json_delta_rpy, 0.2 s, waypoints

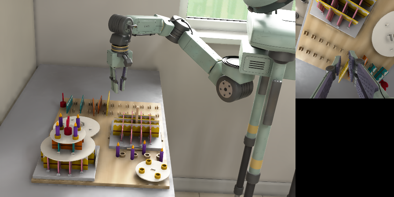R 670 121 943, 0 -1 -100, 77 63 -1, 18. Camera 336 1499 1570, 14 -89 -43, -98 -19 7

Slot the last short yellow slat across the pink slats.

{"arm": {"position": {"x": 18.9, "y": -19.2, "z": -12.2}, "rotation": {"roll": 0.2, "pitch": 0.0, "yaw": -9.3}}}
